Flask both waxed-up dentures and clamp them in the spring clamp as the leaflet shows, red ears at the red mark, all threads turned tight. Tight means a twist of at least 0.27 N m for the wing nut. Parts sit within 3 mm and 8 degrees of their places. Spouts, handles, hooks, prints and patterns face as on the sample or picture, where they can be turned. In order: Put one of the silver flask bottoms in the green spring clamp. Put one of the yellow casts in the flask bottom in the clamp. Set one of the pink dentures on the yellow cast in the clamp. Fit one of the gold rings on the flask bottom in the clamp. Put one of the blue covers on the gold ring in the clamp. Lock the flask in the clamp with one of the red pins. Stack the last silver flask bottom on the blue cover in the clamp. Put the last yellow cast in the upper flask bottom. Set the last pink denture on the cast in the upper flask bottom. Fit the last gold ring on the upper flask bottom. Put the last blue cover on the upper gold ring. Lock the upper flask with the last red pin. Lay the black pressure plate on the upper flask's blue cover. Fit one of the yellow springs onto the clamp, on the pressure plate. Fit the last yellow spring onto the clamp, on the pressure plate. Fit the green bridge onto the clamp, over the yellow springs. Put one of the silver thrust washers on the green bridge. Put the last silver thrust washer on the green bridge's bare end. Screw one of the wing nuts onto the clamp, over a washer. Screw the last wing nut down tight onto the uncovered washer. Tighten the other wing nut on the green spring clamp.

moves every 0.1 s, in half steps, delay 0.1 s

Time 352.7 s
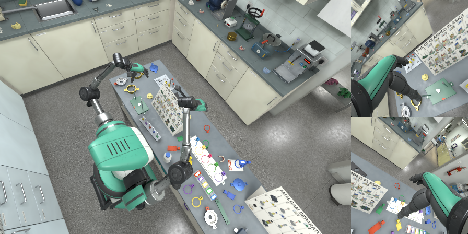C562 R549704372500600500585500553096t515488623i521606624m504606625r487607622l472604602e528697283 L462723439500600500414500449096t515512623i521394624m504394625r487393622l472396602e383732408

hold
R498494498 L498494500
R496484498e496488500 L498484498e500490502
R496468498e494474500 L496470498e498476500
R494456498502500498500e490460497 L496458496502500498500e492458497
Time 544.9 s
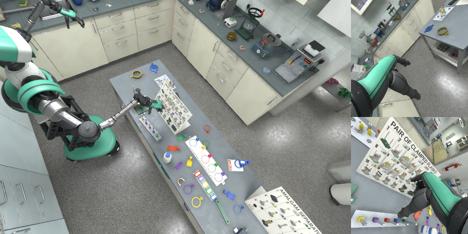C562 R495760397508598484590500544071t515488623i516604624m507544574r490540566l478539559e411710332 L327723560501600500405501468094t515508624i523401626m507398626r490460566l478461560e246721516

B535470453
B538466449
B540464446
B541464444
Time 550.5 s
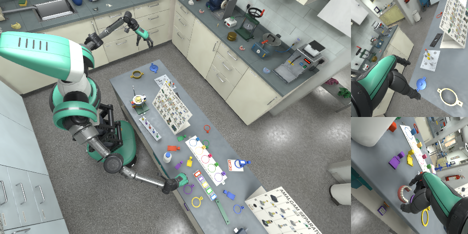C562 R542800283522595479568500573041t515508624i515585625m507544575r490540566l478539560e442727297 L461723522500600500401500515094t515508624i523401626m507398626r490460566l478461560e369721520

Rt500503500i500497500
Rt500505500i500495500
Rt500505500i500495500
Rt500504500i500495500
Rt500503500i500495500
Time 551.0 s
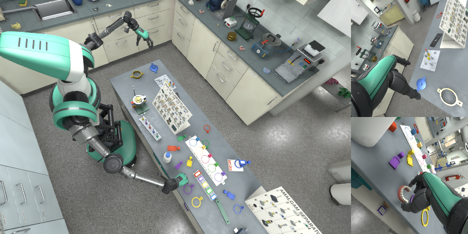C562 R542800283522595479568500573034t515513624i515581625m507544575r490540566l478539560e442727297 L461723522500600500401500515094t515508624i523401626m507398626r490460566l478461560e369721520

Rt500503500i500495500
Rt500500499i500499500
Rt500507499i500494499m500500498r500500499l501500499
Rt501514498i501487498m500500497r500500497l501500497
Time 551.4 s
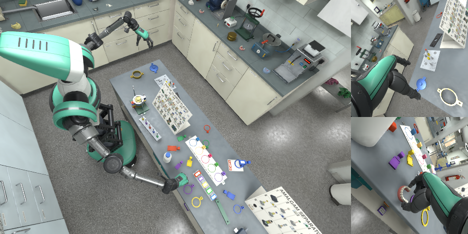C562 R542800282522595479568500573032t515514624i515578625m507544574r490540566l479539559e442727297 L461723522500600500401500515094t515508624i523401626m507398626r490460566l478461560e369721520

Rt501517498i502483497m500500497
Rm500500497r500500497l501500497
Rt501518498i502482497m500500497r500500497l501500497
Rm500500497r500500497
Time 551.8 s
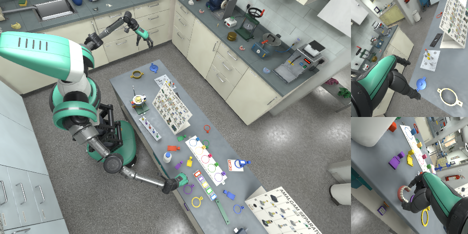C562 R542800282522595479568500573030t515515624i516577625m507544571r490540563l479539556e442727297 L461723522500600500401500515094t515508624i523401626m507398626r490460566l478461560e369721520

Rt501518497m500500497r500500497l500500498
Rm500500497r500500497l500500498
R500496500
R500480500m500500497r500501498l500501498
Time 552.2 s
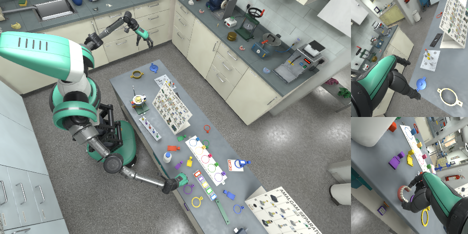C562 R542800283522595479568500573030t515516624i516577625m507544566r490540559l479539553e442727297 L461723522500600500401500515094t515508624i523401626m507398626r490460566l478461560e369721520

R500456500500498500500
R498420498500492500500
R496392502500484500500m500501498r499501499l500501499
R479382521500478500500e465446450
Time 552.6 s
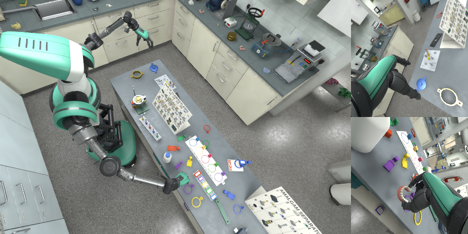C562 R542788282523595480566500576030t515516624i516577625m507544564r490541557l479540552e439724293 L461723522500600500401500515094t515508624i523401626m507398626r490460566l478461560e369721520

R457388543502474500500
R434408564502474500500r500502499l500501500
R419428581502474502500
R410446592502474502500
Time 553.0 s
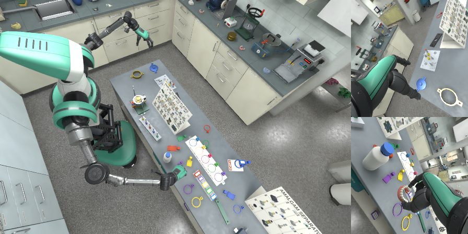C562 R530766294527595484549500587030t515516624i516577625m507545563r490543556l478542551e425709279 L461723521500600500401500515094t515508624i523401626m507398626r490460566l478461560e369721520

R408456596502474502500
R407462598502476502500
R406464596502476502500
R406464596502478502500e450434493
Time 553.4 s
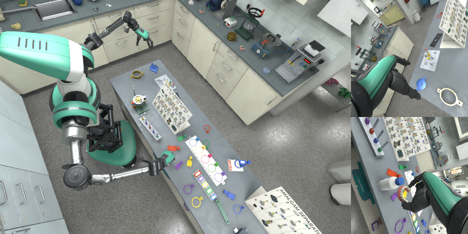C562 R511757314528595489534501594030t515516624i516577625m507545563r490543556l478542551e414691274 L461723522500600500401500515094t515508624i523401626m507398626r490460566l478461560e369721520

R408462596502478500500
R409464600502476500500
R411468603502476502500
R419472609502476502500
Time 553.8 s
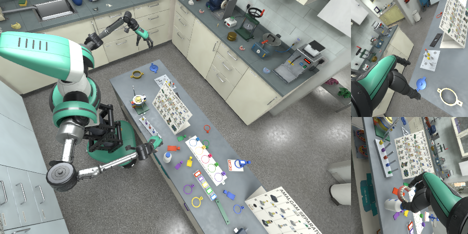C562 R492750334530595494518501598030t515516624i516577625m507545563r490543556l478542551e406681273 L461723522500600500401500515094t515508624i523401626m507398626r490460566l478461560e369721520

R425474613502476502500
R432478618502474500500
R438482622502474502500
R444488625502476502500
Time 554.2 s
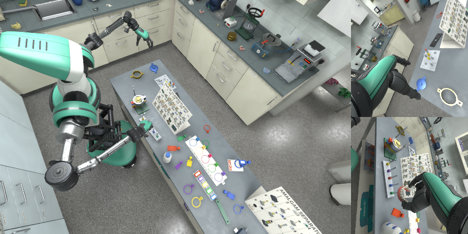C562 R479745355530595498502501600030t515516624i516577625m507545563r490543556l478542551e407681274 L461723522500600500401500515094t515508624i523401626m507398626r490460566l478461560e369721520

R452492623502478502500
R460496626502478500500e607670551
R464496630502476500500e613660583
R463498636502476500500e611624609
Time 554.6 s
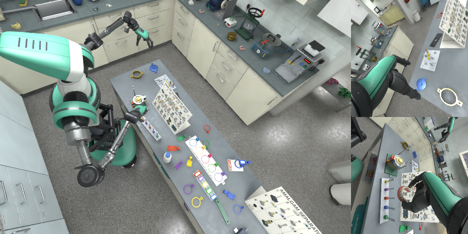C562 R468744384529596504484500599030t515516624i516577625m507545563r490543556l478542551e431716283 L461723521500600500401500515094t515508624i523401626m507398626r490460566l478461560e369721520

R461500636502476500500
R461500636502476500500
R461502634502476500500
R461512632502474500500
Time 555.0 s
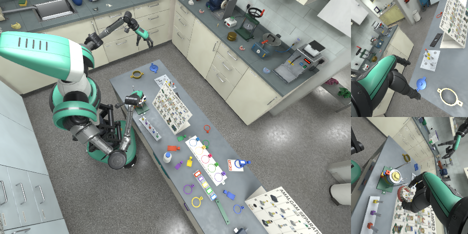C562 R461744412528596509468500595030t515516624i516577625m507545563r490543556l478542551e449731309 L461723522500600500401500515094t515508624i523401626m507398626r490460566l478461560e369721520

R464526626502474500500
R472554598502474500500
R482584567502474500500
R492594532502480500500
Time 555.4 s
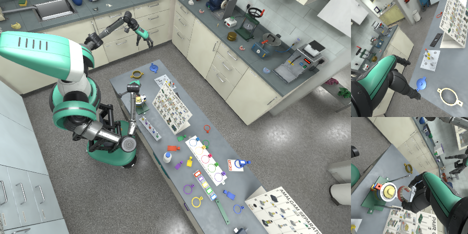C562 R455755433525596514451500587030t515516624i516577625m507545563r490543556l478542551e453737329 L461723522500600500401500515094t515508624i523401626m507398626r490460566l478461560e369721520

R497586508502486500500
R500564498
R500542498
R500522498
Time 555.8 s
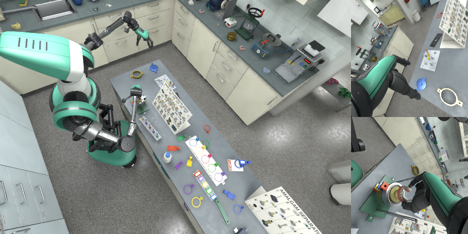C562 R454768435524596516446500584030t515516624i516577625m507545563r490543556l478542551e451741328 L461723521500600500401500515094t515508624i523401626m507398626r490460566l478461560e369721520

hold
hold
hold
R500502500
R500506500500498502500
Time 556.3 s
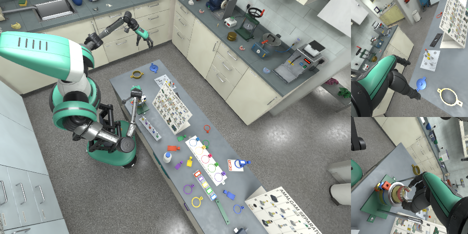C562 R454770435525596516446500584030t515516624i516577625m507545563r490543556l478542551e449742327 L461723522500600500401500515094t515508624i523401626m507398626r490460566l478461560e369721520

R500510500
R500510500498498502500
R500512500498498502500
R500510500
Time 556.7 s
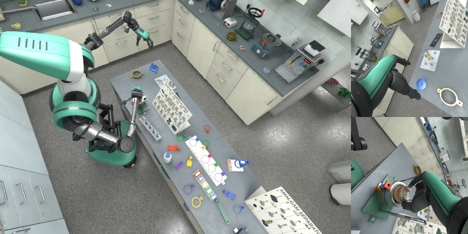C562 R454772435523596516445500583030t515516624i516577625m507545563r490543556l478542551e449742327 L461723522500600500401500515094t515508624i523401626m507398626r490460566l478461560e369721520

R498512500
R500512500
R500512500
R500510500
